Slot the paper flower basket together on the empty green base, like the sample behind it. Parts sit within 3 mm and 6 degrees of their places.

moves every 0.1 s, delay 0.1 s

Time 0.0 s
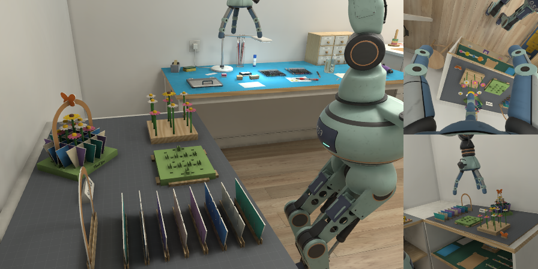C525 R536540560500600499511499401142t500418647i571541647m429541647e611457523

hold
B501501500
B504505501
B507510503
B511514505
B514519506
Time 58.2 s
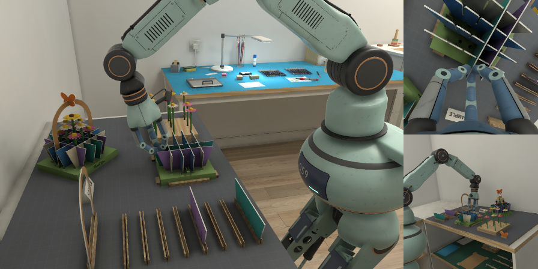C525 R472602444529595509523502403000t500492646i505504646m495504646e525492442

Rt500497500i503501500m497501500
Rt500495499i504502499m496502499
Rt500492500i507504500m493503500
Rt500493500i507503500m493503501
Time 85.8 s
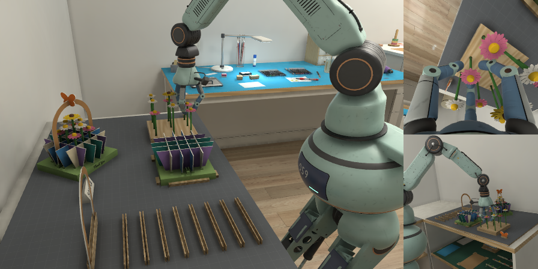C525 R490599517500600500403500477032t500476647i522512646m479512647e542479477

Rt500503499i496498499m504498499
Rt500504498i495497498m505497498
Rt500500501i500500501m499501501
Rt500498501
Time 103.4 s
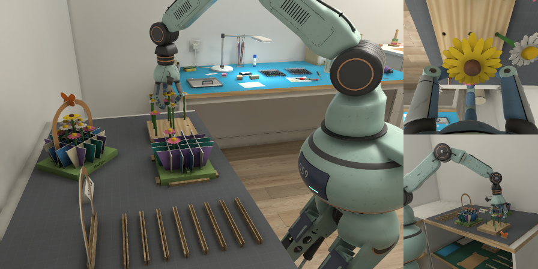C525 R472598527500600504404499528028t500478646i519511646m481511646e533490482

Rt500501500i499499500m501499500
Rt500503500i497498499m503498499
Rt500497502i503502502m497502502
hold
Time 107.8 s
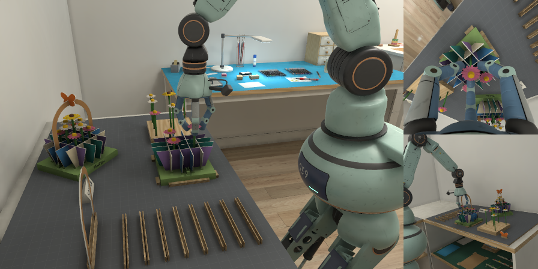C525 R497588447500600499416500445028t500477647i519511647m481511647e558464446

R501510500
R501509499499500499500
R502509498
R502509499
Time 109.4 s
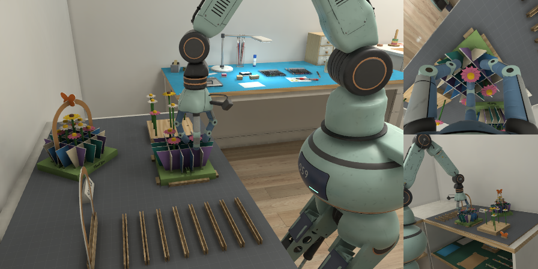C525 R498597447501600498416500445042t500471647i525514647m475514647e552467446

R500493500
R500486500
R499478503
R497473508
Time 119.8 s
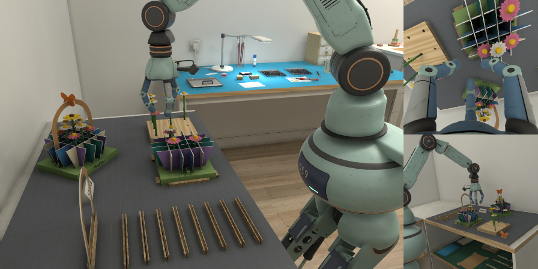C525 R474581469501600499439499421044t500470647i526515647m474515647e545472455

R485508540501518500500
R485511539501518500500
R486516535501517501500
R489520528500514501500
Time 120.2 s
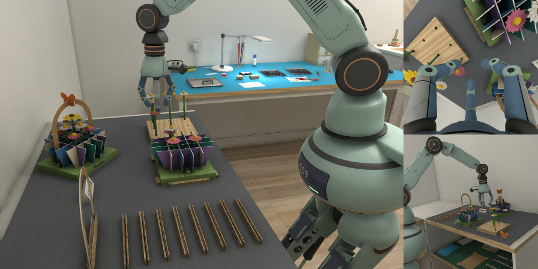C525 R467584487500600500419500441044t500470647i526515647m474515647e538478463

R494523516500508501500
R497524506501503501500
R499521500
R500516499
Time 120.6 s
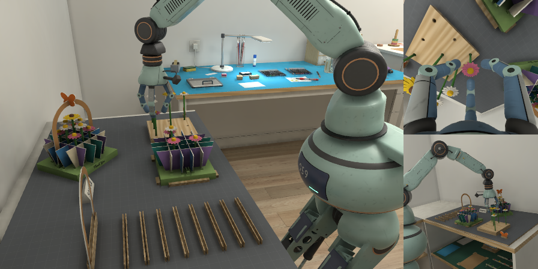C525 R464594495499600500412499453044t500470647i526515647m474515647e533485468

R501509500
hold
R500500500
hold
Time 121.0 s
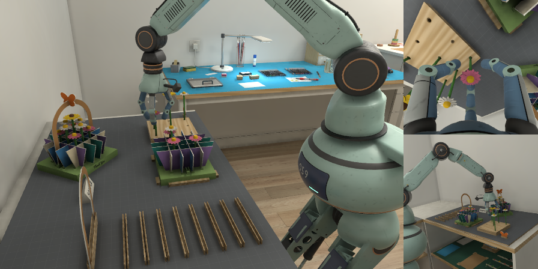C525 R464599495499600500412499452044t500470647i526515647m474515647e531486468

hold
hold
Rt500506500i495497500m504497500
hold
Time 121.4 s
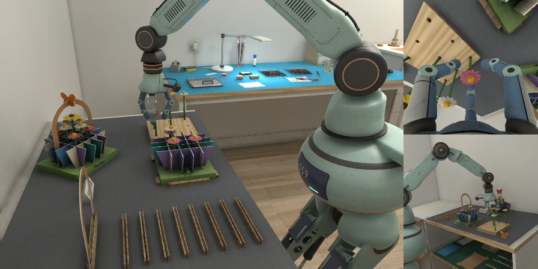C525 R464599495499600500412499452044t500470647i526515647m474515647e531486468

R499500501t500506500i495497500m504497500
Rt500502499i498499499m501500499
R500500500t500505498i494497498m506497498
Rt500501500i498499500m503499500
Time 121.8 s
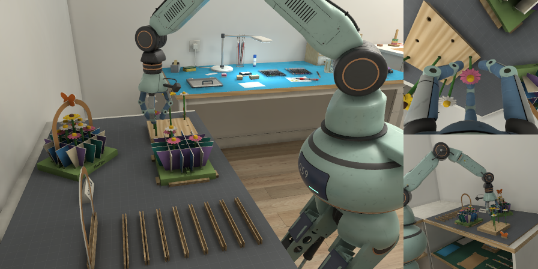C525 R464599495499600500412499452033t500476647i521512647m478512646e531487468

Rt500503499i496498499m503498499
Rt500504499i495497498m504498499
Rt500499501i501500501m500500501
hold
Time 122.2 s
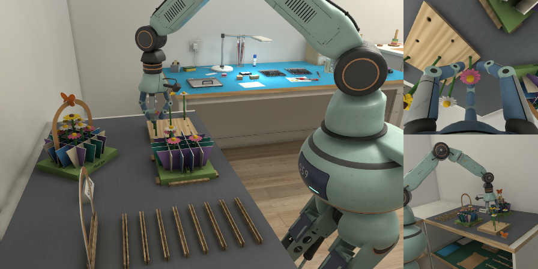C525 R464599495499600500412499452025t500480645i517510645m482511645e531487468

Rt500497501
Ri502501500
hold
hold
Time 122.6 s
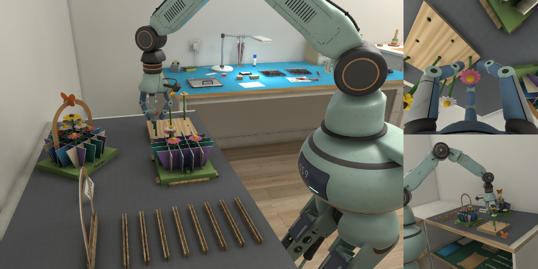C525 R464599495499600500412499452028t500478647i519511647m481511647e531487468

hold
hold
R500497500
R500492500
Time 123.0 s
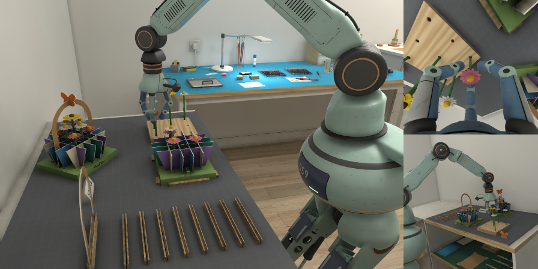C525 R464599495499600500412499452029t500478646i520511646m481511647e531487468

R500487500
R500484500
R503479498500501500500
R507473493500504499500
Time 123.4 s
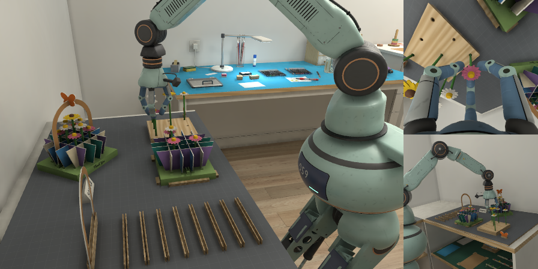C525 R464593495499600500412499452029t500478646i520511646m481511647e533484467

R514470484500506499500
R522472475500508500500
R528477469499510500500
R530481466499511499500
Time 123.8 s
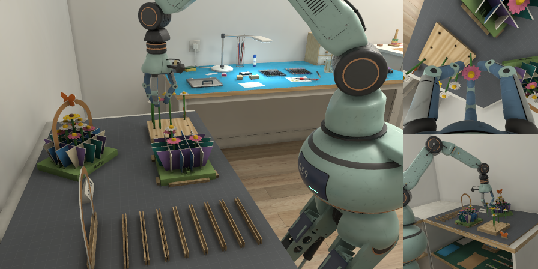C525 R470581488499600501408499460029t500478646i520511646m481511647e542475462

R531485465500511499500
R532488464500510499500
R531491466499509499500
R527495470499508499500
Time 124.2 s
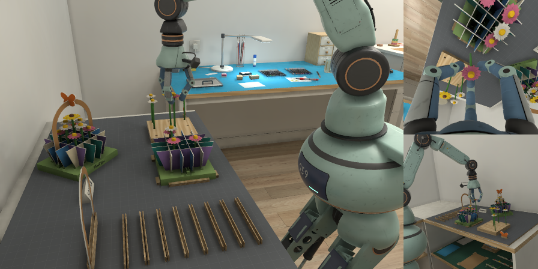C525 R484574472499600501403500476029t500478646i520511646m481511647e555465454

R521499476499506499500
R514503484499504499500
R507504492
R503502497
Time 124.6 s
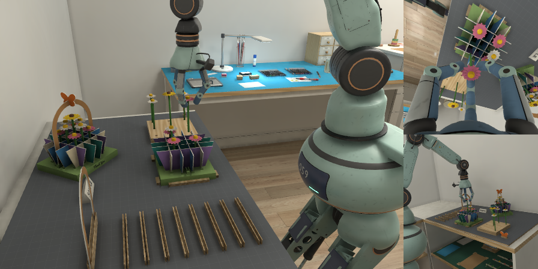C525 R493573462500600500401500485029t500478646i520511646m481511647e563461450

hold
R500500500
hold
hold
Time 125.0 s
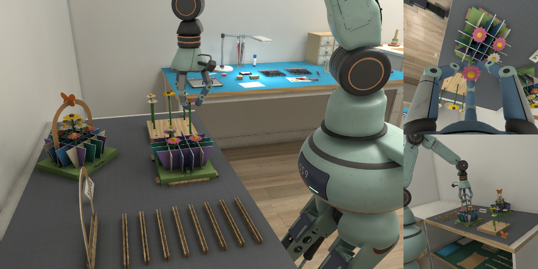C525 R494574461501600500401500485029t500478646i520511646m481511647e564461450

hold
hold
R501510500500500501500
R501521500500500502500
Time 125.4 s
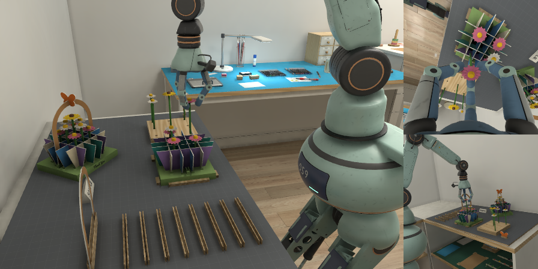C525 R494574461501600500401501485029t500478646i520511646m481511647e563461450

R501529500
R500532500
R500528500
R500520500
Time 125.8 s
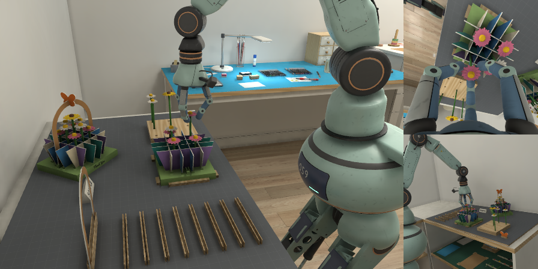C525 R494586461499600500401499485029t500478646i520511646m481511647e558464451

R500513500
R501510500
R501509501
R502509502501500500500
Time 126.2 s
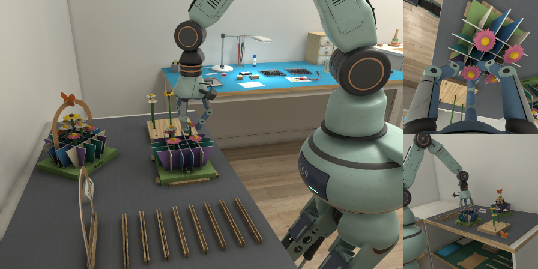C525 R494593461499600500401499485029t500478646i520511646m481511647e553466451

R501509501
R500509500
hold
hold
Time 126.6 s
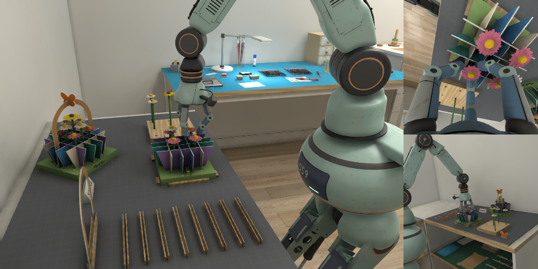C525 R495597461499600501401499485029t500478646i520511646m481511647e551468451

R500500500
hold
hold
hold
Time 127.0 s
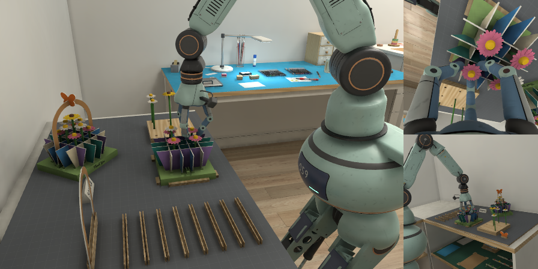C525 R495597461499600501401499485029t500478646i520511646m481511647e550468451

Rt500494500i505503500m494503500
Rt500493500i506503500m494504500
hold
hold
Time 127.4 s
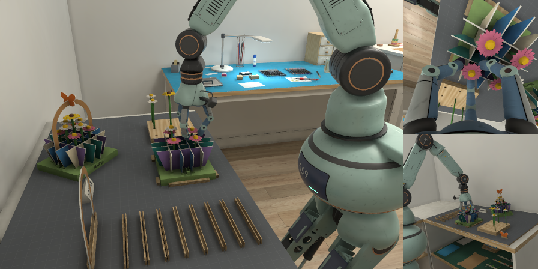C525 R495597461499600501401499485037t500473647i523513646m477513647e550468451

R500499500i501501500
R500493500
R500486501
R500478502
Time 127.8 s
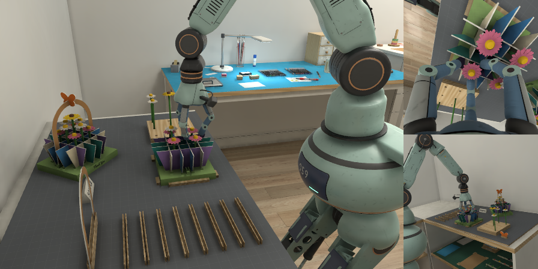C525 R494596461499600501401499485042t500471646i525515646m475515647e551467451

R497471505
R491468515500501499500
R483469527500502499500
R477474536
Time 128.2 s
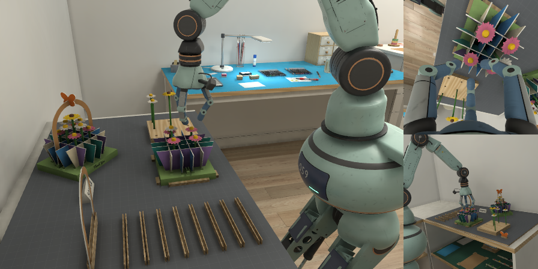C525 R493584465499600500401499486042t500471646i525515646m475515647e557464452

R474481541500502500500
R472486544
R472491545500502500500
R472495545
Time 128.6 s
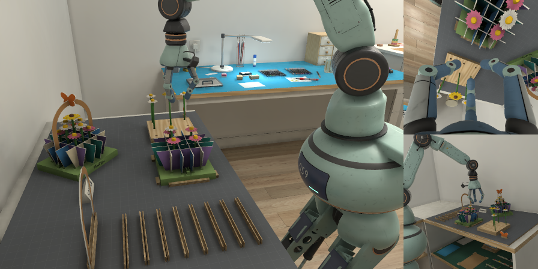C525 R482575482499600500401499488042t500471646i525515646m475515647e553467458

R472498544501502500500
R472501544501502500500
R472505544
R472510545501501500500
